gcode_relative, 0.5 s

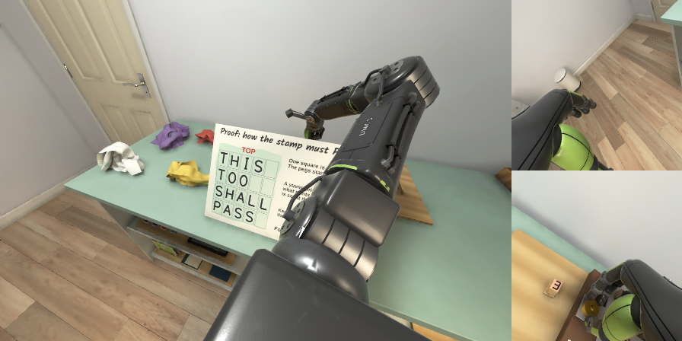R 195 -802 56, 0 1 -100, 9 -100 -1, 17, tips 13 29 124, 24 61 125, 6 62 126, -10 40 64, -21 39 58. L 524 267 245, 0 0 -100, -100 0 0, 96, tips 15 12 123, 21 -106 124, 4 -106 125, -13 -107 122, -28 -104 102. Base. Head -60 40. Camera 63 -76 486, 38 -66 -65, -87 -50 0

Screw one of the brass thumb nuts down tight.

T1 G91 G1 X0.4 Y0.0 Z0.2 A-0.3 B-0.1 C-8.1 S1.7
T1 M100 (thumb) 1.6 2.9 -0.8
T1 M100 (index) 0.3 -0.3 0.2
T1 M100 (middle) 0.0 -1.4 -0.6
T1 M100 (ring) 0.1 -0.1 -3.2
T1 M100 (little) 0.6 1.0 -1.4
T2 G91 G1 X0.0 Y-0.1 Z0.0
